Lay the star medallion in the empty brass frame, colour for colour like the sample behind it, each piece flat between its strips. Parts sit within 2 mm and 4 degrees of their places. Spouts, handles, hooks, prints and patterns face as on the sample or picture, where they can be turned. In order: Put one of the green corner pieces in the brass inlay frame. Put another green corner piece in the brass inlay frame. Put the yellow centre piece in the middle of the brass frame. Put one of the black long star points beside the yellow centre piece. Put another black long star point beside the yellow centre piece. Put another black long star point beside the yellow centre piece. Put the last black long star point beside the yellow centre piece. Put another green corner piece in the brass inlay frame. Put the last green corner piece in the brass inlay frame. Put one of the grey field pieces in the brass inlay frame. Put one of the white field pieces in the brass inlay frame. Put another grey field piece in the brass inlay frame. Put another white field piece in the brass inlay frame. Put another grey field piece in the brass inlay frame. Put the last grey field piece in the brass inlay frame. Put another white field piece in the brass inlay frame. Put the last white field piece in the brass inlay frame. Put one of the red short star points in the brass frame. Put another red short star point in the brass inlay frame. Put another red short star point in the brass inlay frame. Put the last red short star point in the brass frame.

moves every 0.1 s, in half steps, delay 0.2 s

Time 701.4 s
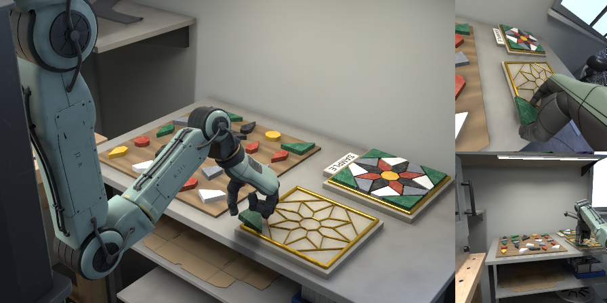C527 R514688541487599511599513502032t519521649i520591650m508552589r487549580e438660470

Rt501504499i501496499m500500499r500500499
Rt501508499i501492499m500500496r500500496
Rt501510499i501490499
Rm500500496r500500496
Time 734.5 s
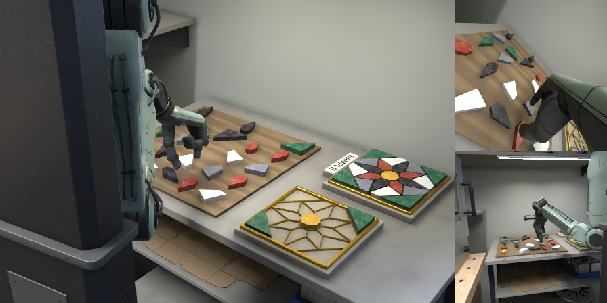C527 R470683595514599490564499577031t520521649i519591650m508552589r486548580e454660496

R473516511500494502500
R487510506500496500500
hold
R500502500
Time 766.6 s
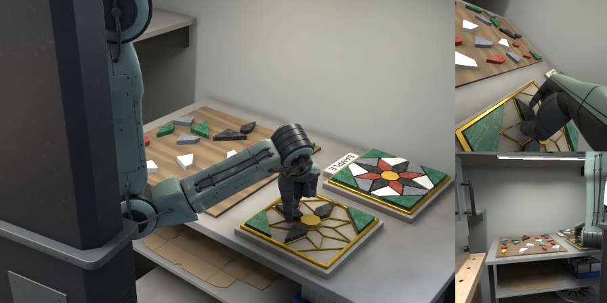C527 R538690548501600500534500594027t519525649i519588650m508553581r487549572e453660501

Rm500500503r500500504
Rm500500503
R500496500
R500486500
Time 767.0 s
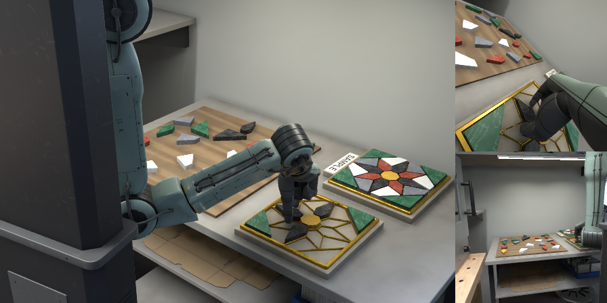C527 R538690548501600500534500594028t519524649i520589650m508553587r487548579e453660501

R500474500m500500501
R499462506
R497456516500496500500
R493458537500490500500
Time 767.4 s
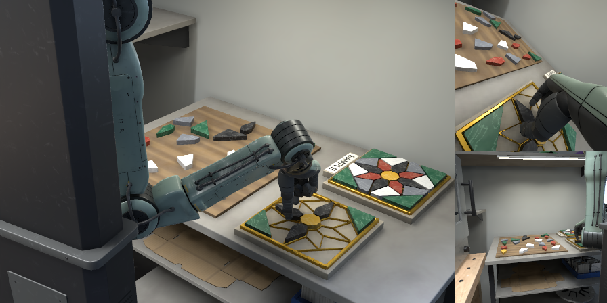C527 R538686548501600500534500594028t519524649i520589650m508552589r487548580e455660501

R489466561500486500500
R484478583500482502500
R480488598502478502500
R480494604502476500500
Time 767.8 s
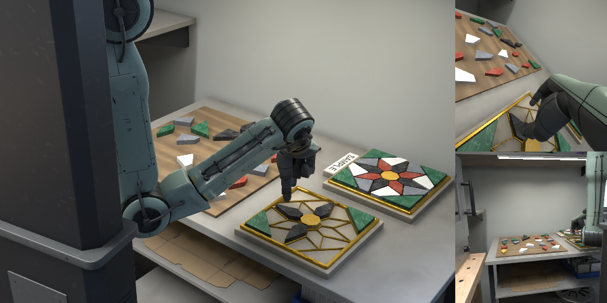C527 R536677561501600499524501597028t519524649i520589650m508552589r487548580e462660504

R480498604502476500500
R480500604502476500500
R480500604502476500500
R480500604502476500500
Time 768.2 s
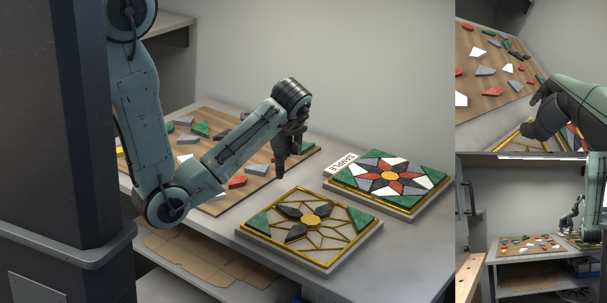C527 R532677581500600499508501600028t519524649i520589650m508552589r487548580e470658512

R478500604502476500500
R478500604502476500500
R480500604504478501500
R480500604504478501500
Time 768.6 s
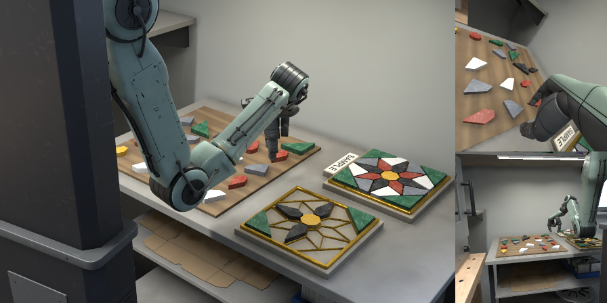C527 R527677604500600499490501599028t519524649i520589650m508552589r487548580e478654524

R480500604502476500500
R482504605502476500500
R482508605502476498500
R481514600502478498500
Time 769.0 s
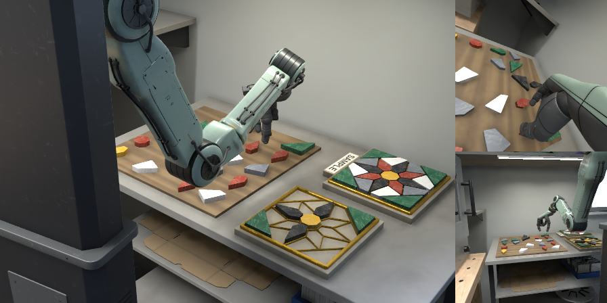C527 R522677627500600499472501596028t519524649i520589650m508552589r487548580e485647540

R482518596502480500500
R484522586502480500500
R488524577504482501500
R489526567504486499500
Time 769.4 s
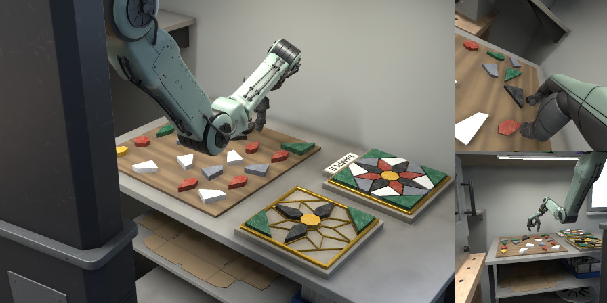C527 R518680649500600499456501590028t519524649i520589650m508552589r487548580e489636556

R491526559502488498500
R491522547502490500500
R496516532502492500500
R501512516
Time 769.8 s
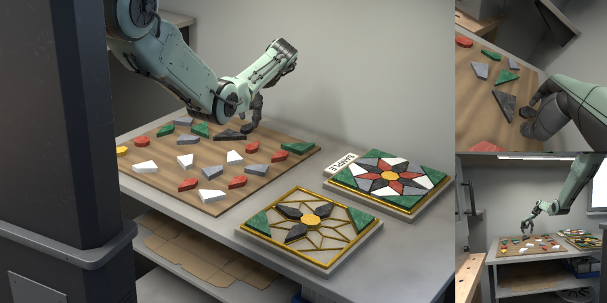C527 R515685663500600499446501584028t519524649i520589650m508552589r487548580e493624568

R501506504
hold
hold
hold
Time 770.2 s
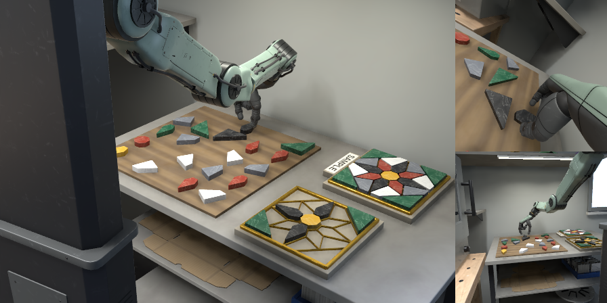C527 R515687667500600500444500583028t519524649i520589650m508552589r487548580e493621570

hold
R500516500500498498500t500503500i500497500
R500528500500496498500t500505500i500494500
R500526502
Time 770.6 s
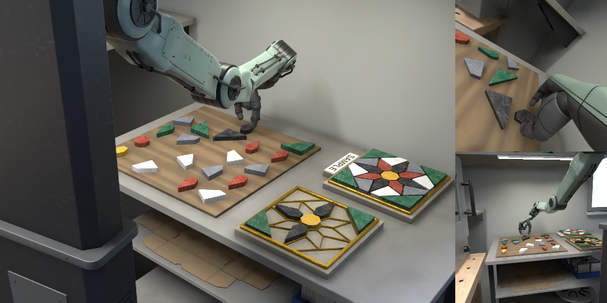C527 R515690666501600500443500582026t519525649i520588650m508552589r487548580e493621570

R500520502t500504500i500494500
Rt500504500i501494500
Ri501494500
R500500498t500504500i501494500
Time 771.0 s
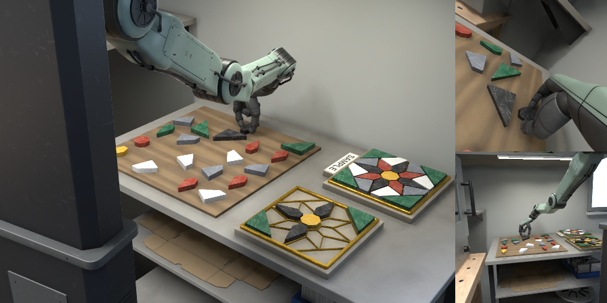C527 R515693667501600500443500582018t520530649i520581650m508552589r487548580e494619572

Rt500502499i500496499
Rt500506499i500493498m500500498r500500498
Rt501510498i501490497m500500496r500500496
hold
Rt501512498i501490498m500500496r500500496
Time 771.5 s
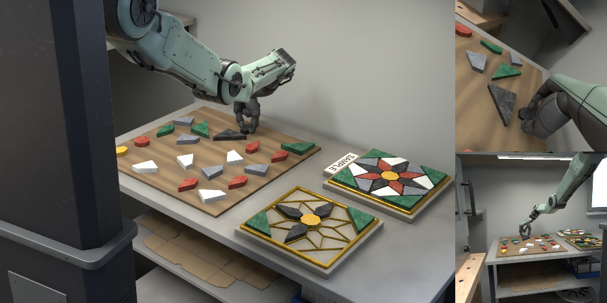C527 R515693667501600500443500582016t519530649i520579650m508553587r487548578e494620571

Rm500500496r500500497
Rm500500496r500500497
R500498500i502489497m500500496r500501497
R500486502
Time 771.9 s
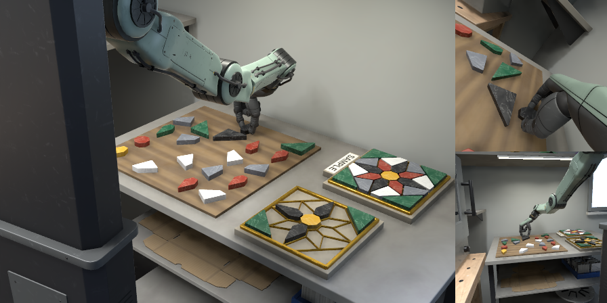C527 R515693667501600500443500582015t519531649i520579650m508553582r487548573e494620571

R500470500t501510497m500500496r500501497
R501456494500502500500
R503450484500504502500m500501497r500501497
R509454471500510502500
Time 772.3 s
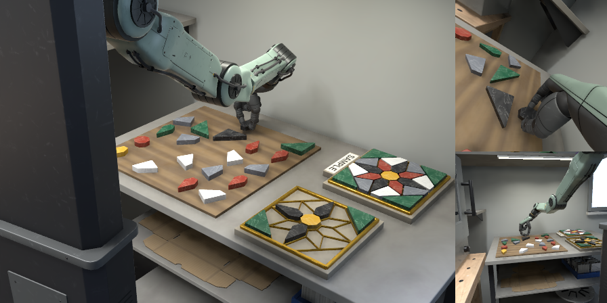C527 R515686666501600500444500583016t519531648i521579650m508553578r486550570e493622570

R516464456500516500500
R519476443500520500500m500500499r500501499
R521486431500524500500
R525494423500528500500
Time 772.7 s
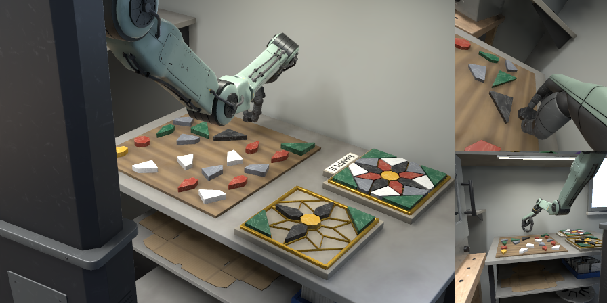C527 R518679657501600501453500588016t519531648i521578650m508554576r486551568e491632560

R528498414498532502500
R530500406498534502500
R531502402498534500500
R531502398498534500500
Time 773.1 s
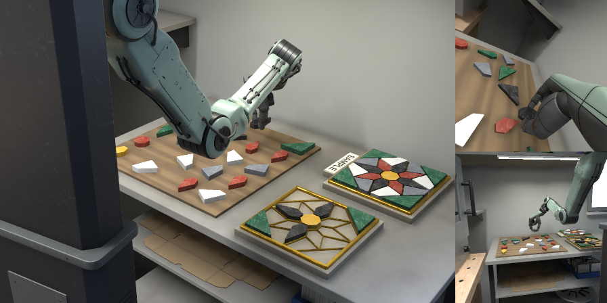C527 R524678639501600501475499597016t519531648i521578650m508554576r486551567e486644544

R533502400498536502500
R533502400500536502500
R533502400498536500500
R533502400498536500500
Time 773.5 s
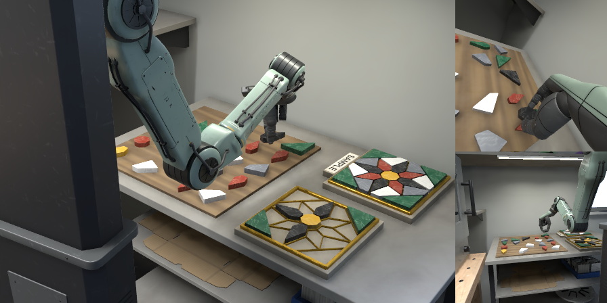C527 R531678614500600501505499600016t519531648i521578650m508554576r486551567e480653528

R533502400498536500500
R533504400498536500500
R533502400498536500500
R533502398498536502500
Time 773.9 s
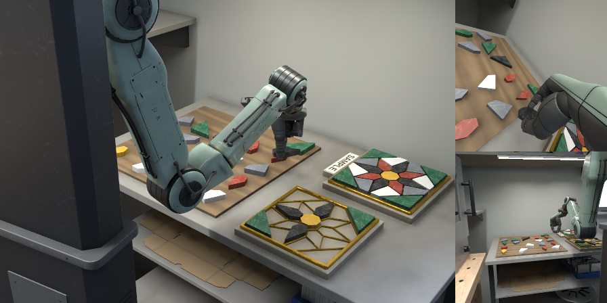C527 R538678595500600501529499596016t519531648i521578650m508554576r486551567e472657516

R533502400498534502500
R533504400498534500500
R533504400498536500500
R533506400498536500500
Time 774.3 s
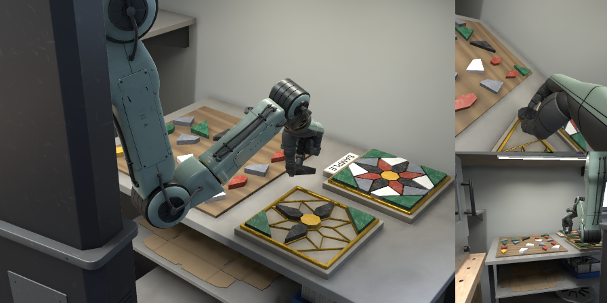C527 R545678573500600501553499585016t519531648i521578650m508554576r486551567e465659507

R533512400496536499500
R533516400496536499500
R532520404498534500500t502511498
R528524414498532500500
